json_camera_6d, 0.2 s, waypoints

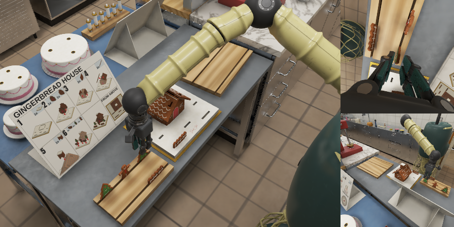R -103 114 1187, 1 65 76, -78 -46 41, 24. Camera 1082, -1 -65 -76
{"arm": {"position": [-0.103, 0.114, 1.187], "rotation": [-0.621, 0.599, -0.506, -0.784, -0.463, 0.413], "gripper": 0.024}}

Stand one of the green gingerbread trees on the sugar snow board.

{"arm": {"position": [-0.103, 0.136, 1.212], "rotation": [-0.627, 0.594, -0.503, -0.779, -0.469, 0.417], "gripper": 0.024}}
